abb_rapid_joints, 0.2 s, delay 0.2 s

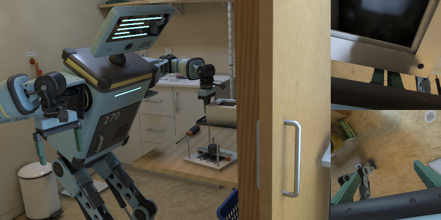R joints 108 104 -56 129 107 -104 39, 295 -467 172, 0 0 -100, -19 -98 0, 110. L joints 114 109 -85 133 -90 87 -155, 283 479 51, -1 0 -100, 1 -100 0, 8. Torso joints 353. Base. Camera 1112 -1091 542, -55 79 -26, 83 55 -7
T_ROB_R: MoveAbsJ [108.2,104.4,-55.9,129.2,106.6,-104.5,38.7], vmax, fine, tool0;
T_ROB_R: g_MoveTo 110.0;
T_ROB_L: MoveAbsJ [113.5,109.4,-85.3,133.1,-89.5,87.2,-155.3], vmax, fine, tool0;
T_ROB_L: g_MoveTo 7.8;
Set_torso [353.0];
Set_base [0.0,0.0,0.0];

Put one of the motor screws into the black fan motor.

T_ROB_R: MoveAbsJ [108.2,104.3,-55.9,129.2,106.6,-104.4,38.7], vmax, fine, tool0;
T_ROB_L: MoveAbsJ [120.4,103.3,-70.9,132.6,-76.7,104.0,-148.3], vmax, fine, tool0;
T_ROB_L: g_MoveTo 0.5;
Set_base [0.0,0.2,0.0];
